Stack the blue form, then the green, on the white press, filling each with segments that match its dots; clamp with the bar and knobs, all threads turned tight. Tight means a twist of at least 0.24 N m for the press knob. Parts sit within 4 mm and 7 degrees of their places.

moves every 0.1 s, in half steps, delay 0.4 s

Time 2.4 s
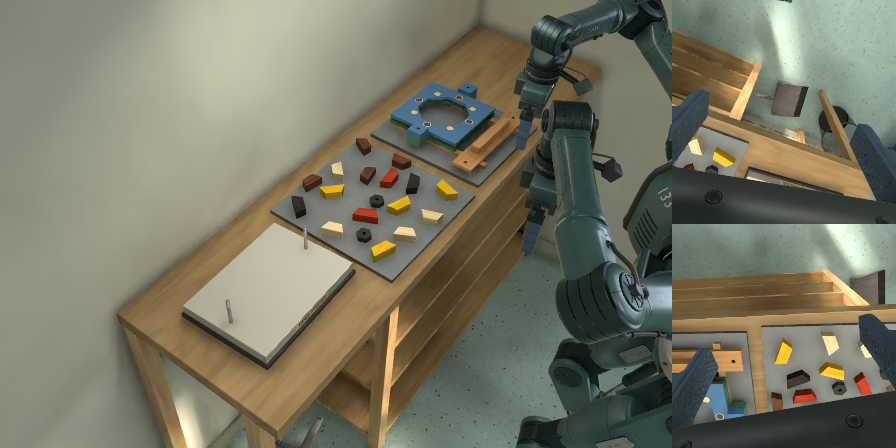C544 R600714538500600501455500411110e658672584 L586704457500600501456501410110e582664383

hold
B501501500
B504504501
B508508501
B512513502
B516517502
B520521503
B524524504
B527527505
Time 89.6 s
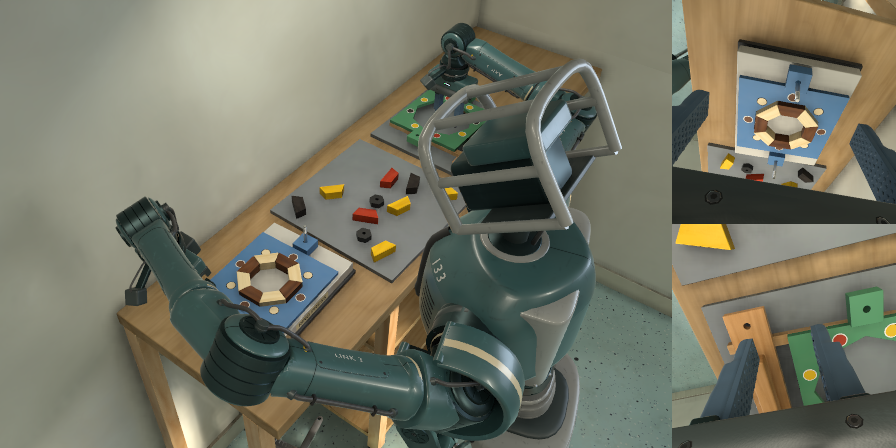C544 R570749597500600498422501562042e624713549 L441724437517596523419500559110e476666363

R541554559
R528544544
R514530527
R505518511
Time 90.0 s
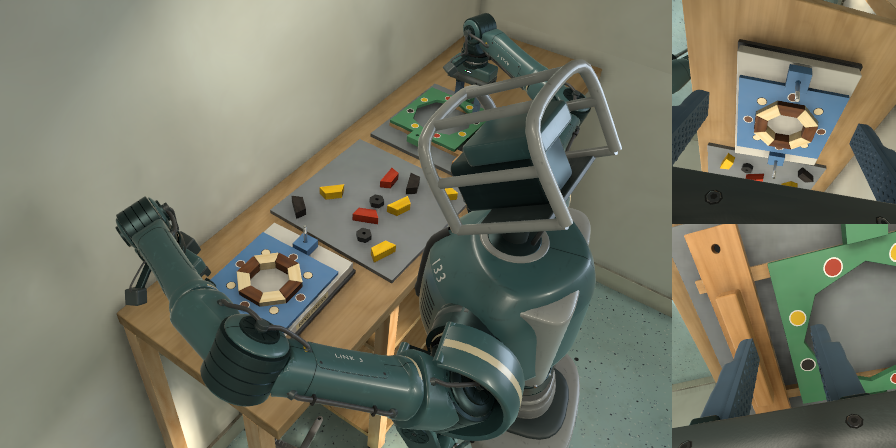C544 R585754615500600498422502563042e621710552 L441724437517596523419500559110e476666363

hold
R501502502502502499500
hold
hold
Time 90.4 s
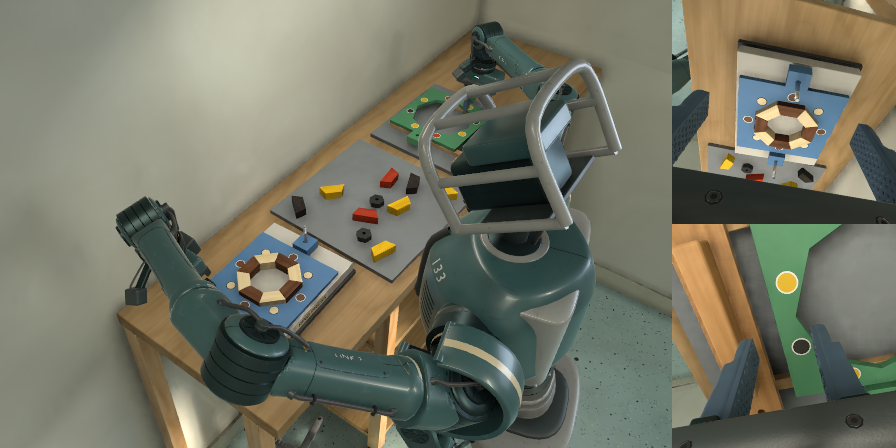C544 R592763624501600498422502563042e616708554 L441724437517596523419500559110e476666363

R497514499500500500496
R497530499
R500544500
R501552502
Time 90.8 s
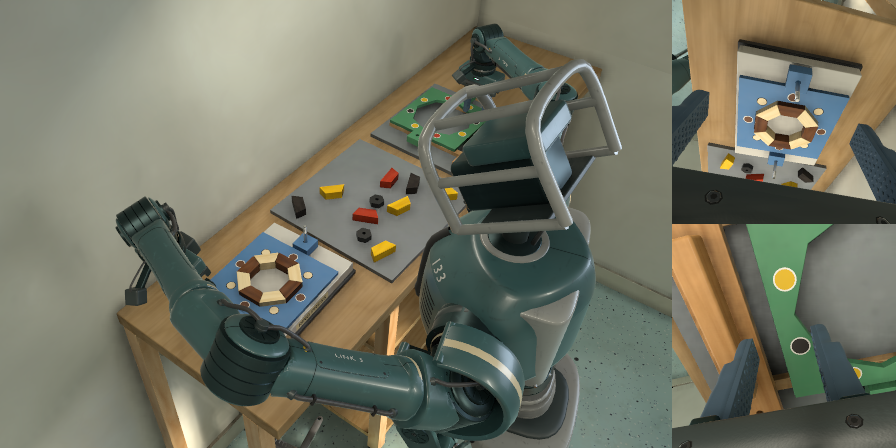C544 R592765625501600499423502563042e615708554 L441724437517596523419500559110e476666363

R501548502
R498538501
R500522500
R500510500500500500462
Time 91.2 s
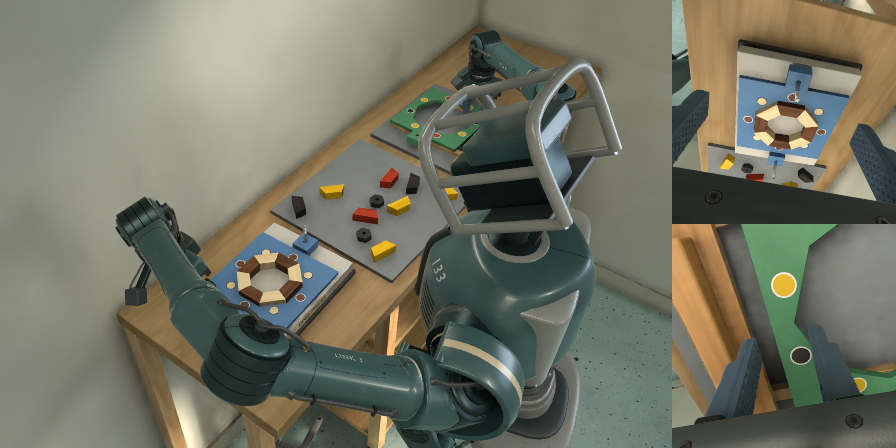C544 R592770625501600499423502563038e615708554 L441724437517596523419500559110e476666363

hold
hold
R500500500
hold
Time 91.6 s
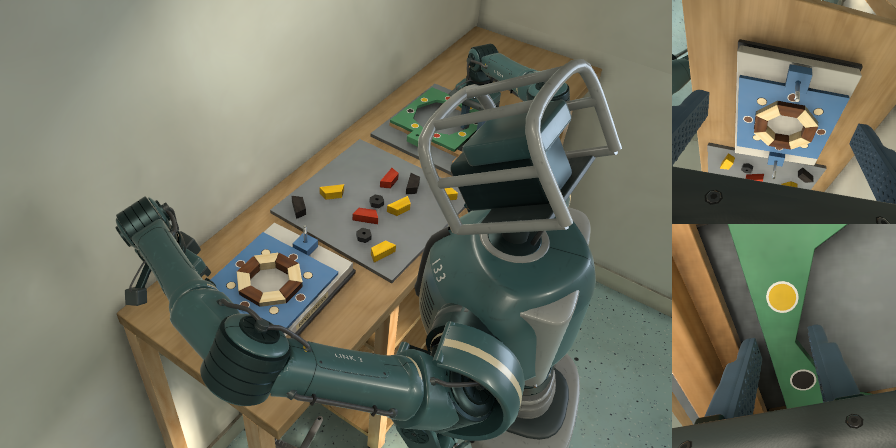C544 R592778625501600499423502563038e613708555 L441724437517596523419500559110e476666363

hold
R500486500
R500468500
R499438498
